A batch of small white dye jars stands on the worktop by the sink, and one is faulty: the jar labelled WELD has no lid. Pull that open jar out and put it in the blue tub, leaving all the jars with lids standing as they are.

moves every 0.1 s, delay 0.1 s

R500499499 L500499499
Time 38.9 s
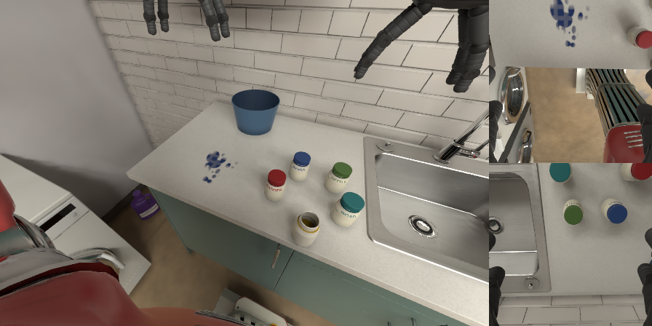C545 R572527333500600500409500541126t518426647i518574647m482574647r482426647e599483257 L472514357500600500591500458126t518574647i518426647m482426647r482574647e410478309

L499498499
L498498499500499500500
L496498499501498500500
R499498499 L493498499501496499500
L490497499501495499500
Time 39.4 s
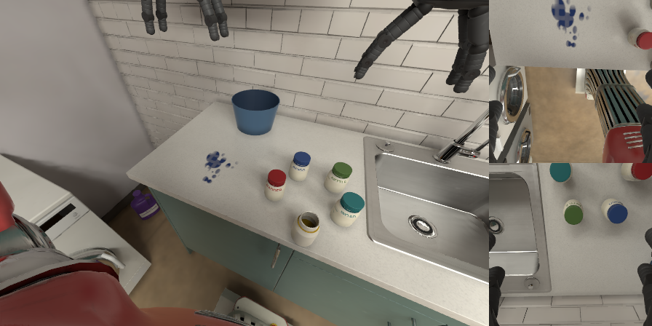C545 R572527333500600500409500542126t518426647i518574647m482574647r482426647e599483257 L471513357500600500592500460126t518574647i518426647m482426647r482574647e410478308

L488496498501494499500
L486495498501492498500
L484496498501490498500
L481496498501489498500
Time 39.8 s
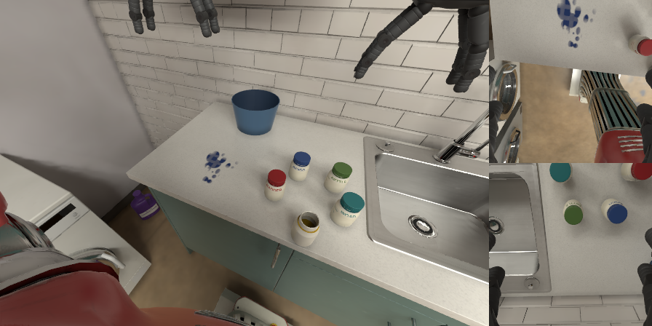C545 R572527333500600500409500541126t518426647i518574647m482574647r482426647e598483257 L466512357502600502595498470126t518574647i518426647m482426647r482574647e405479306

L479496497501488498500e483502488
L478497496502487497500e481503486
L477497495502486496500e479506486
L475499495501485496500e479508487
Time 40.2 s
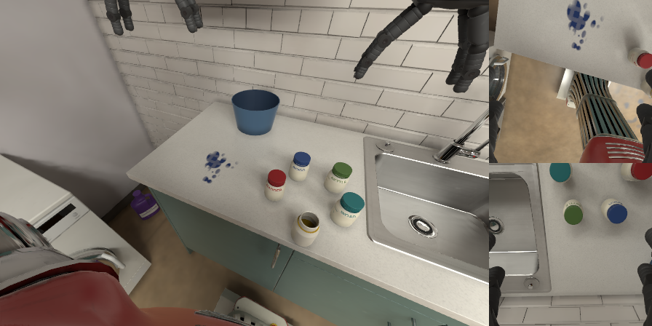C545 R572527333500600500409500542126t518426647i518574647m482574647r482426647e598482257 L457512356506600505599495488126t518574647i518426647m482426647r482574647e398480302

L475500495500484495500e478510487
L475501494500483495500e477512487
L475502493500483494500e477514487
L476505493499483494500e477516487
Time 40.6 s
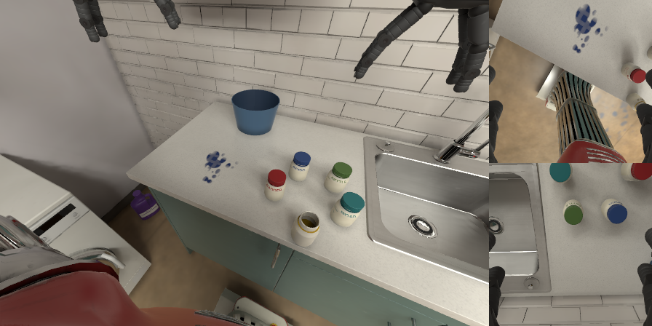C545 R572527333500600500409500541126t518426647i518574647m482574647r482426647e599483257 L447512354512599507599487512126t518574647i518426647m482426647r482574647e389485296

L477507492498482493500e477519487
L479509492498482492500e477521488
L481510492497482492500e477524489
L484512491496482492500e479526491
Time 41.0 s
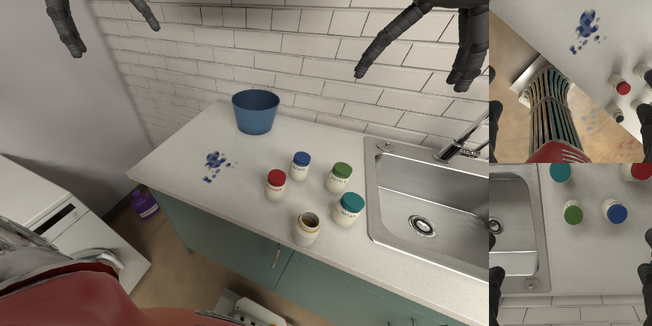C545 R572527333500600500409500541126t518426647i518574647m482574647r482426647e598483257 L438516352521597510590477537126t518574647i518426647m482426647r482574647e378493291

L487514491496482491500e481528493
L491515492495483491500e482530495
L496515493495485491500e485531498
L500517493494486490500e487532500
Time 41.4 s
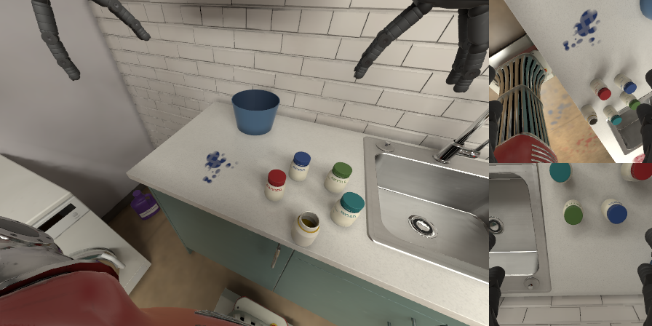C545 R572527333500600500409500541126t518426647i518574647m482574647r482426647e599483257 L433522348531594510574469560126t518574647i518426647m482426647r482574647e370505288

L504518494494487491500e490533503
L507518495494488491500e493533506
L510518497494490492500e496533509
L514517498495491493500
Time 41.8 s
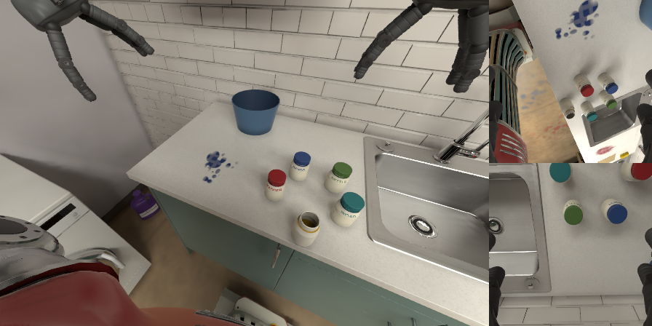C545 R572527333500600500409500542126t518426647i518574647m482574647r482426647e599483257 L436530346543590509556466575126t518574647i518426647m482426647r482574647e365519289

L518517501497493495500
L522517502498495495500e506529520
L525517503499497496500e510531522
Re500499499 L529516505500499497500e514528527
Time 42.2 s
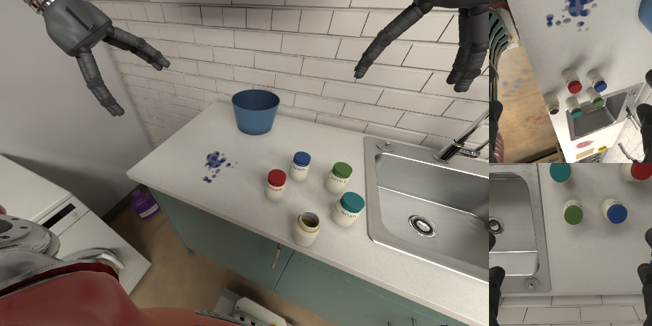C545 R572526333500600500409500542126t518426647i518574647m482574647r482426647e598482257 L444538347549587509546465582126t518574647i518426647m482426647r482574647e366532295

L534514505501502498500e518522529
L541512503502504499500e523520533
L546512500503507500500e527516534
L550511496504509500500e530514534
